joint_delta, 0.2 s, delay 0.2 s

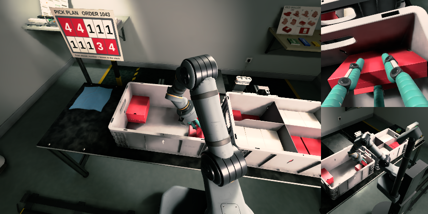R joints -8 -24 40 116 -57 60 -72, 507 29 174, 2 -59 -81, -85 -44 29, 45. Torso joints 740. Base. Head 10 49. Camera 17 182 872, 65 12 -75, 17 -98 0

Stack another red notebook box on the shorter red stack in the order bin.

R502499498503503490505539 B500500500
